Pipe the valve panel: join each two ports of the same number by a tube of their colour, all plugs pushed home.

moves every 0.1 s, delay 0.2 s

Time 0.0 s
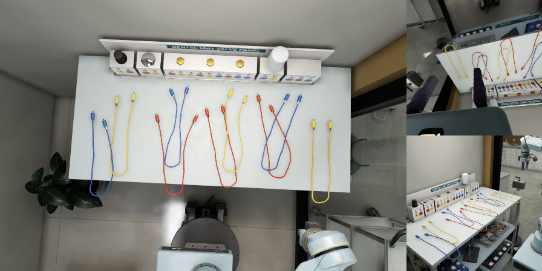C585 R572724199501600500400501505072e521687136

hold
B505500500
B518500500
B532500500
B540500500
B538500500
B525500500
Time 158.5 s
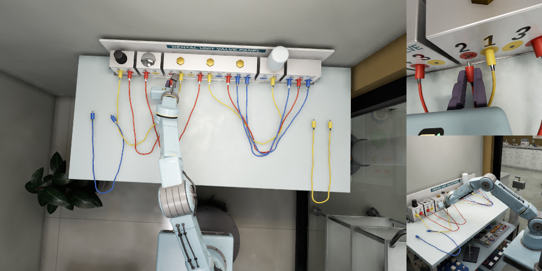C585 R469803331504563577600501494013e480730222

R500501499494500500500
R501500499491500500500
R499499498487500500500
R500500499487500500500
R500500500491500501500
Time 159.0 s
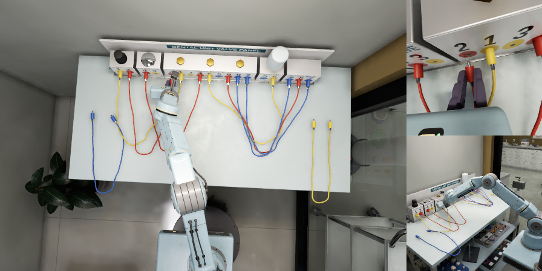C585 R469803331504573568600499494013e492732226

R499500501495500501500
R500500502498500500500
hold
hold
hold
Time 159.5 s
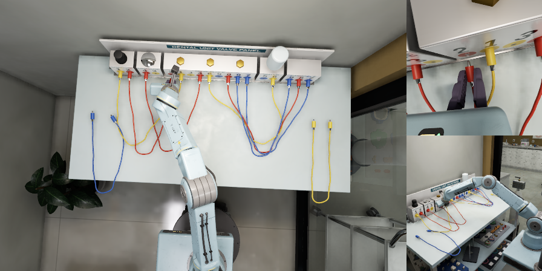C585 R469804331504580560600500494013e496735228

hold
R500500501499499500500
R500500502
R501500504498500501500
R500500505497499501500
R501500507
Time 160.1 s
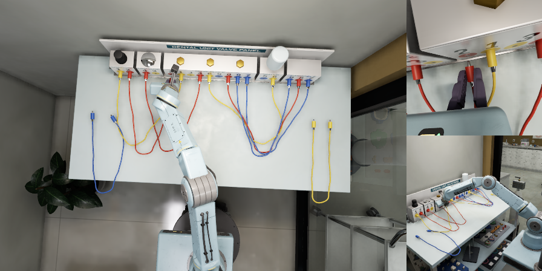C585 R469804332503580560600500495013e496736229

R501501508500500500500
R501500508
R501500509501501500500
R502500512502501500500
R502500513503501500500
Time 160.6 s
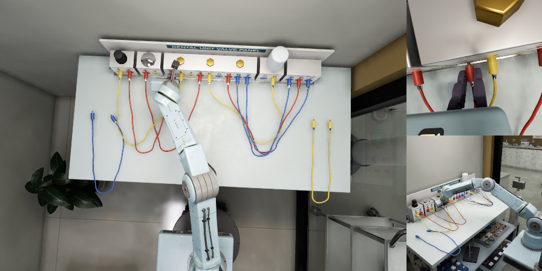C585 R469804334503582557600500496013e497741232

R502500514
R502500513503501501500
hold
hold
R501500508502501500500
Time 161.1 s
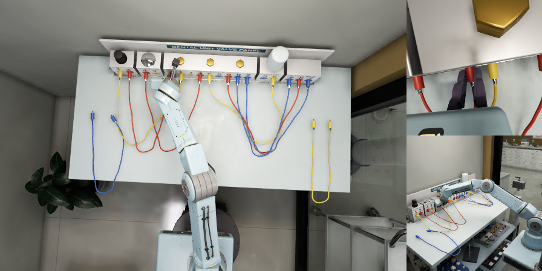C585 R469804336503582558600500495013e497744233

R500500505501500500500
R499500502
R499500499500499500500
hold
R499500499
hold
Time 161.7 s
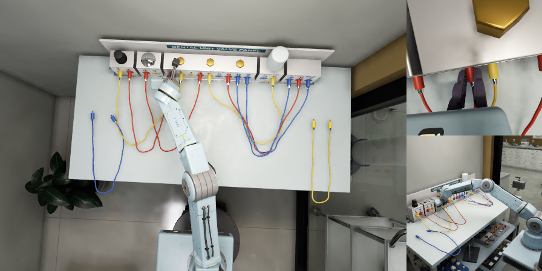C585 R469804336503582557600500496013e497743233

hold
R499500499500500500512
hold
hold
R498499499
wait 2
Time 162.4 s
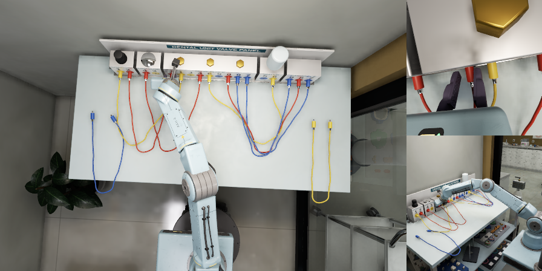C585 R469804336503582557600500495026e497743232

R499497498500499501493
R499493497
R499485494500500500500
R497480489
R492481479501501500500
R486486471502501500500
R477492462502501500500e491464476
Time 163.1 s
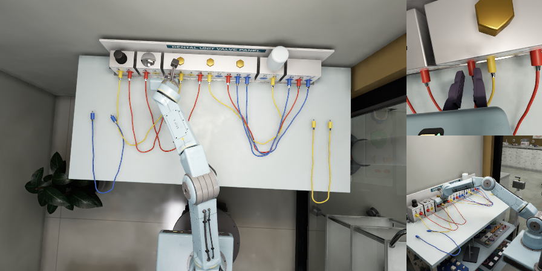C585 R468797332503582558600500496019e497734228

R473497458502501500500e485467474
R471499457502501500500
R470500457502501500500
R470500456502501500500
R470500456502501500500
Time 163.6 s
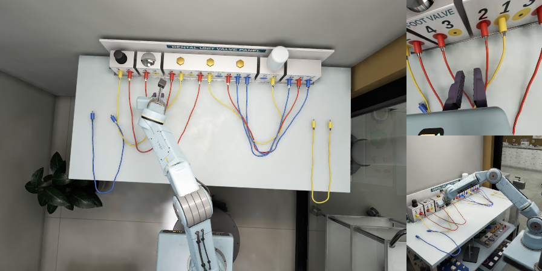C585 R456794313503579561600500494019e491720216

R470499456501501500500
R470500456501501500500
R470500456502502499500
R470500457502502499500
R470499457502501500500
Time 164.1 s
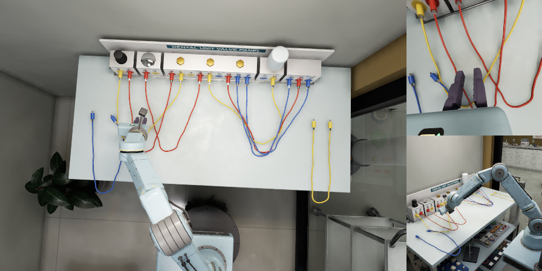C585 R440794289504577564600501493019e477708200

R470500457502501500500
R473503460502501500500
R476507465502501499500
R483514476502501499500
R489522486502501500500
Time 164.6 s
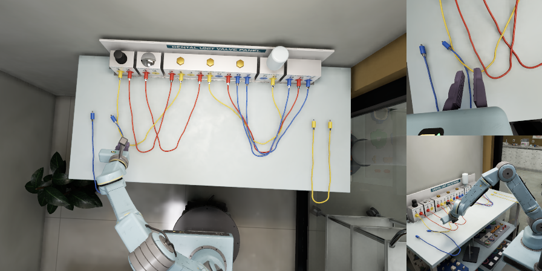C585 R424794265506574567600501491019e465704186

R496524494
R499521498501501500500e489510507
R500513500
R500508500
R500504500
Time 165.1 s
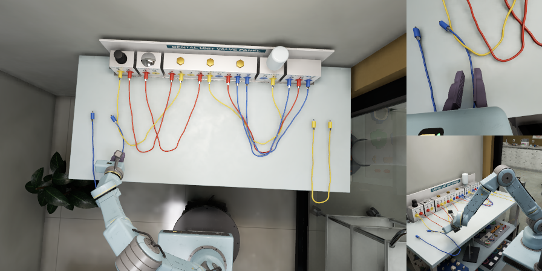C585 R418805258508571570599501489019e456708186

hold
hold
hold
hold
R499502504
R498504508
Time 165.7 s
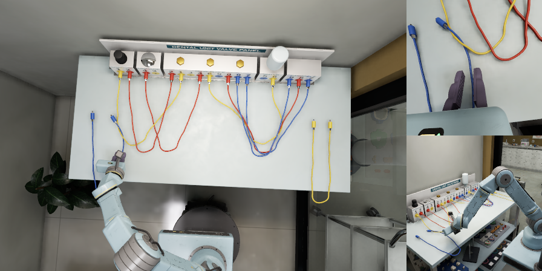C585 R418806258508571570599501489019e456709186

R497509513501500499500
R497511514
R498514511
R499512506
R500510503
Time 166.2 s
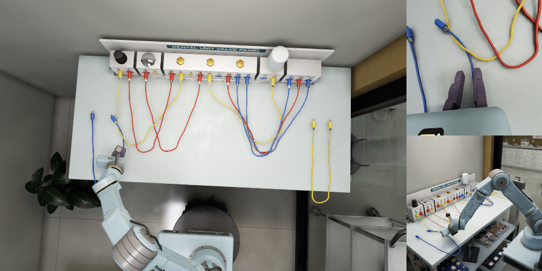C585 R417811264508571570599500488019e453713191

R499507501
hold
R500502500
R500502500500500500482
hold
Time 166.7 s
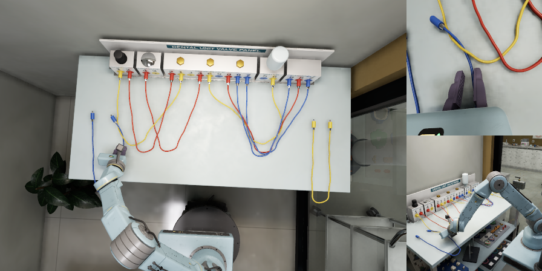C585 R417814265508570571599500489019e451715192

hold
hold
hold
hold
hold
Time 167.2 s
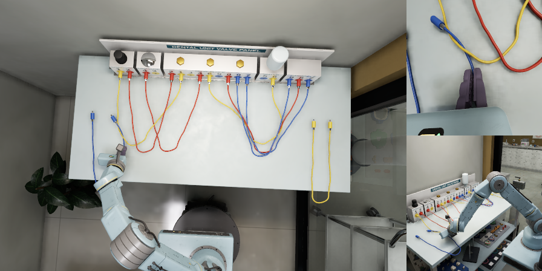C585 R417814265508570571599500489004e451715192

hold
R499501496
R497500492
R495497484
R494493480499499500500
R494488479
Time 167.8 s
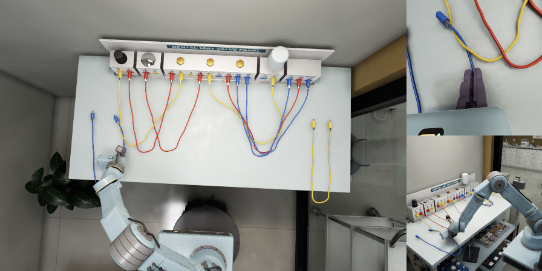C585 R416814263508570571599500489003e451715191

R493484479500499500500
R492481481500499500500
R492479482500499500500
R492479485500499500500
R491478488
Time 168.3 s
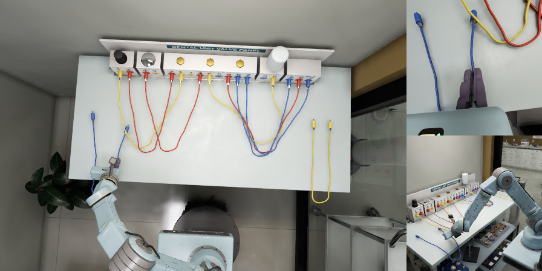C585 R413806252507570571600500491003e452709183

R491477493500499500500
R490475496
R490473498500499500500
R489474499500498500500
R490476500
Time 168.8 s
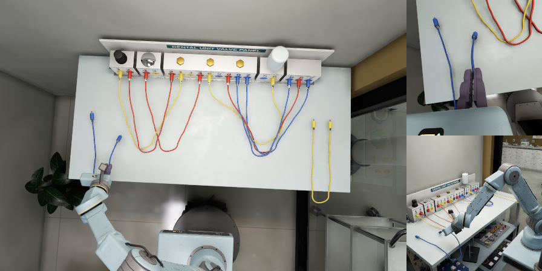C585 R408793247505570571600500492003e456703177

R491478500500499500500
R493482499
R496489500
R498495500
hold
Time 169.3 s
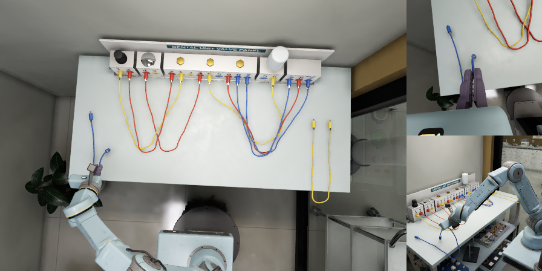C585 R403781246504571571600500494003e460701175

R500500500
hold
hold
hold
hold
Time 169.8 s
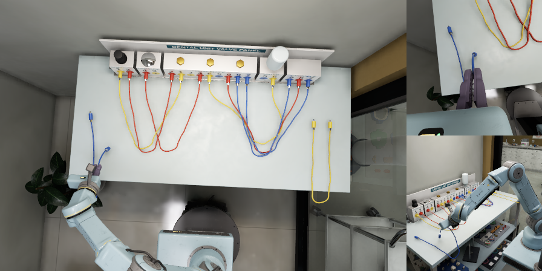C585 R403781246504571571600500494003e460700174

hold
hold
hold
hold
R500500505
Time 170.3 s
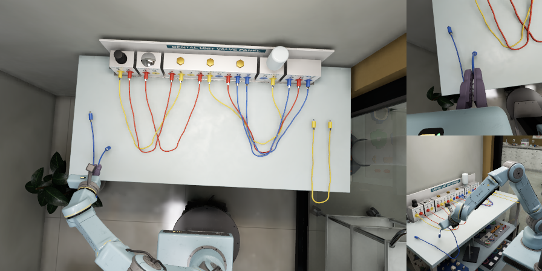C585 R403781246504571571600500494003e460700174

R500500512
R501500522
R501500529
R501499534
R501499535
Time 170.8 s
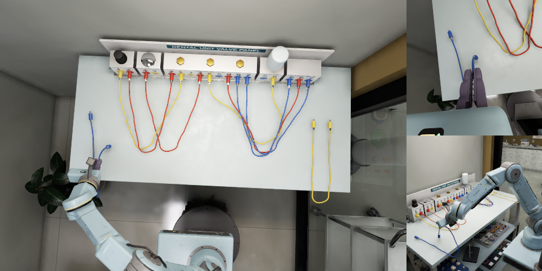C585 R403781255504571571600500494003e459703179

R501501531
R500505522
R499511507
R499518492
R499523481
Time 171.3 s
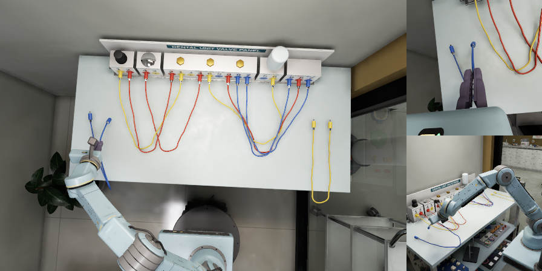C585 R403782268504571571600500494003e458707187

R499525478e493501495
R499527478
R499528480
R499530483
R500531486
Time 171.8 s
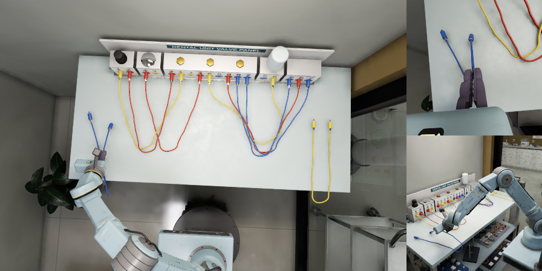C585 R402797257504570571600500494003e453709184

R500531489
R500530492
R499523496
R500515497
R500507498
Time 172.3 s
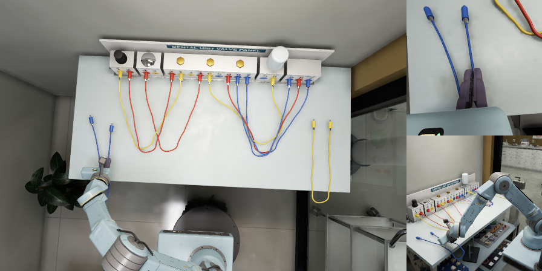C585 R402812252504570571600500495003e446714184

hold
R500501500
hold
R500500500500500500500
hold
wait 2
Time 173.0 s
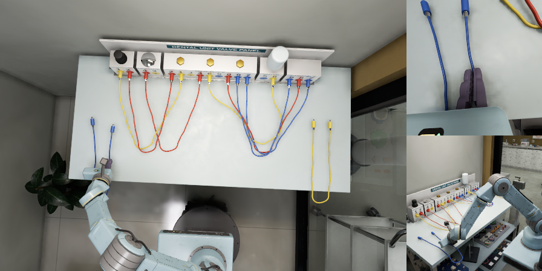C585 R402814252504570571600500494003e444716184

R500500500500500500511
hold
hold
hold
hold
hold
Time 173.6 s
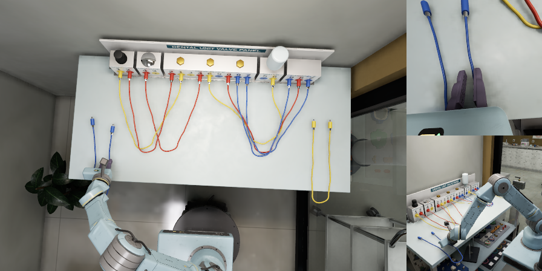C585 R402814252504570571600500495015e444716184

R500498500
R501496501499499500500
R502492502
R503487506500501500511
R503483513502502500500
R505482522502502500500
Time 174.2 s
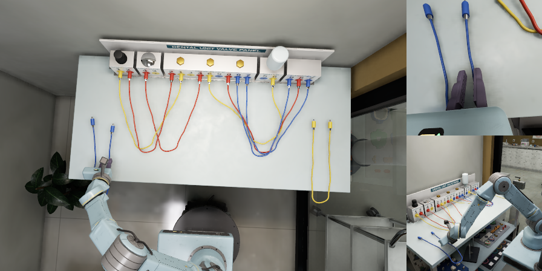C585 R403812252503571571600500495015e445715184

R506484530503503500500
R507486535503504499500
R506491535503503499500
R506496531503503500500
R504502522503502500500
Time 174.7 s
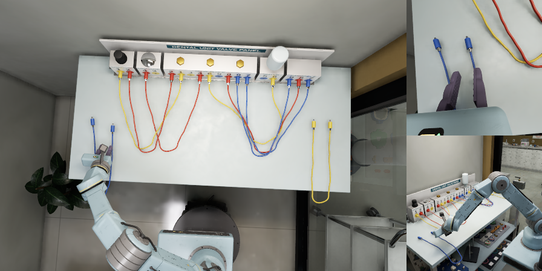C585 R406803267508567574599499489026e449714188

R502504514
R501503506
R501502502
hold
R500500500500501500500
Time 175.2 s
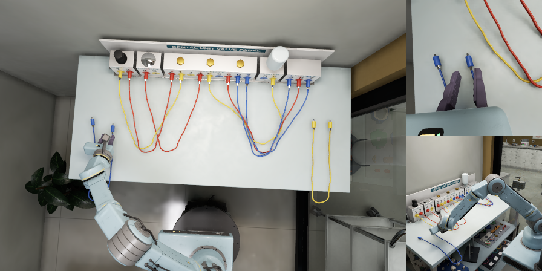C585 R407804276510565575599500487026e448718193

hold
R500500500
R500501501500499500500
R500503504500498500500
R501506509500496500500
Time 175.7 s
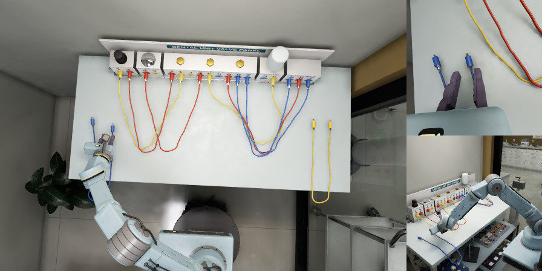C585 R407804276510565575599500487026e448719193

R501511515501494500500
R501515518501492500500
R499516515500494500500
R500514510500496500500
R499510505
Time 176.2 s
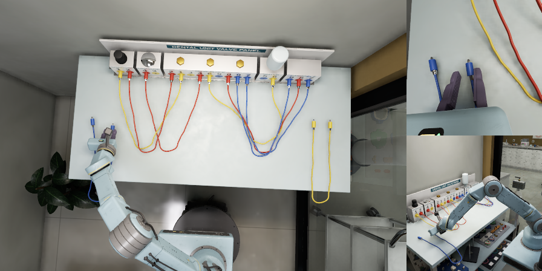C585 R408809283503564577600500497026e448722197

R499506502
hold
R499501500
R499500500
R499500500500500500475
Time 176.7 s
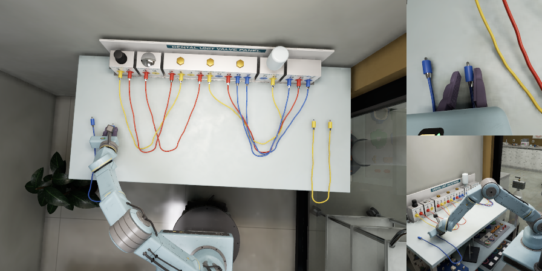C585 R407813285501564577600500499026e447725200

hold
hold
hold
hold
hold
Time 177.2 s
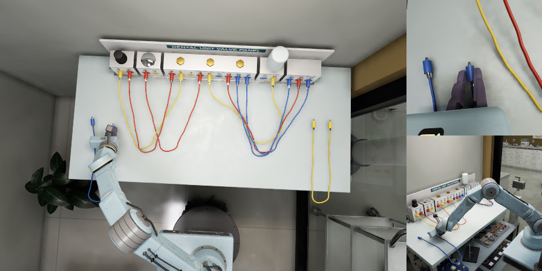C585 R407813285501564577600500499014e447725200

hold
hold
R501496500
R502491500
R506480501
R510470503
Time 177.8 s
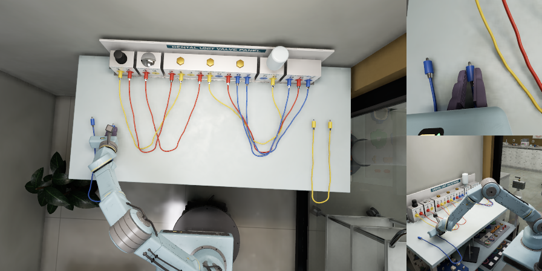C585 R407812285501564577600500499013e447725200

R517463506
R524460508500501500500
R532463510
R537468512
R543471515
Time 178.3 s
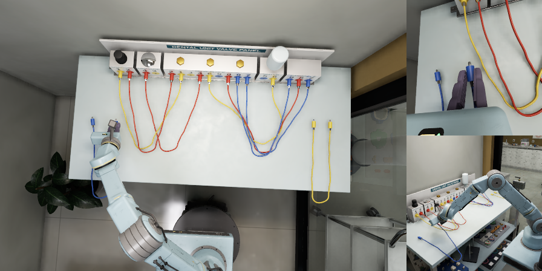C585 R416794287502564577600500498013e457715197

R545473516
R546479516500501501500
R548485516
R551492517
R551497517
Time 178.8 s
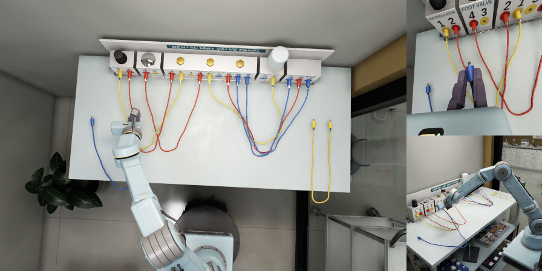C585 R441780296502564576600500497013e473706195

R552500518
R553500518501501500500
R552500517
R552500517
R553501518
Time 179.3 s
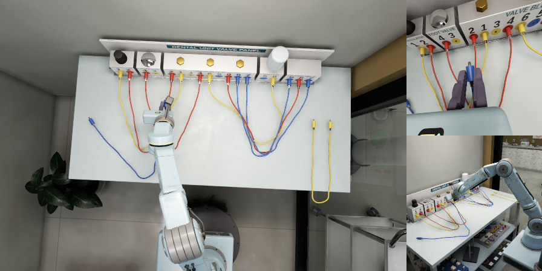C585 R469779305502564577600500497013e486704198

R551503517
R548509516
R546516516500501500500
R544524515
R541529515
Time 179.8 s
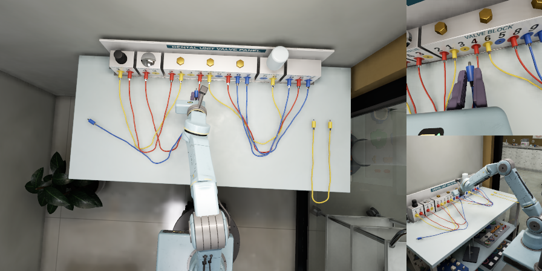C585 R497782315503564577600500496013e503707204

R534532515
R526533515
R514527515
R507520515501501500500
R503513512
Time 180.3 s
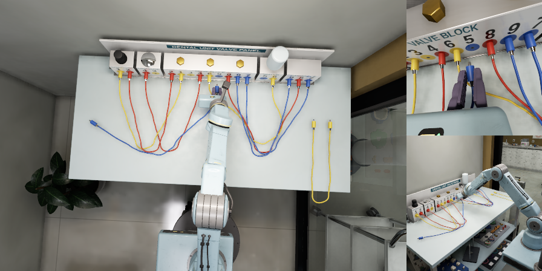C585 R516799323503564576600500496013e505718216

R500505509
R501500506
R501500503
hold
hold
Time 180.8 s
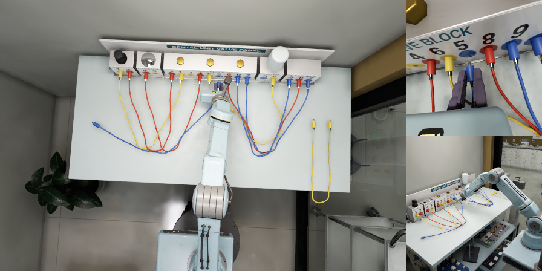C585 R517803328504564577600501495013e505724222

hold
R500500501
R500500503499500500500
R499501505499499499500
R501499506
R498499507
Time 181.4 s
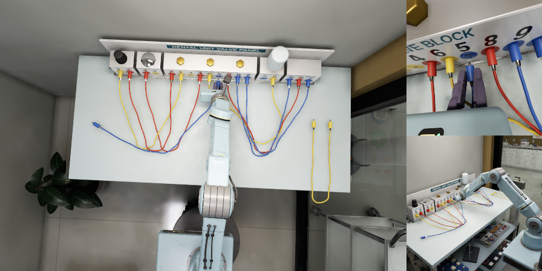C585 R517803329504564576600500495013e509725222

R501498508
R501499509
R500500509501500500500
R500500512
R499500514502501501500
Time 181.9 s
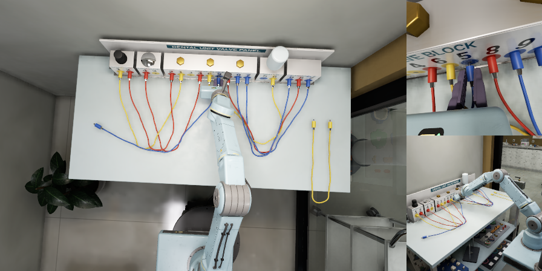C585 R517803332504565576600500495013e521729223

R499500514
R499500515
R499500513503500500500
hold
R498500508502500500500
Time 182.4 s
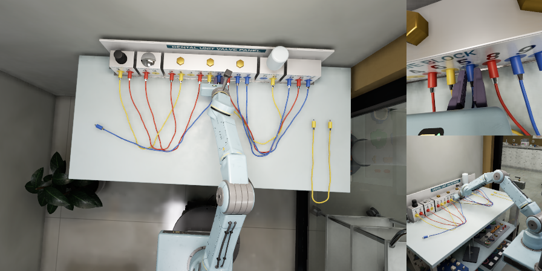C585 R517803334504565576600500495013e524731224

R499501505501500500500
R499501502500500500500
R499501500
R499501500500499500500
hold
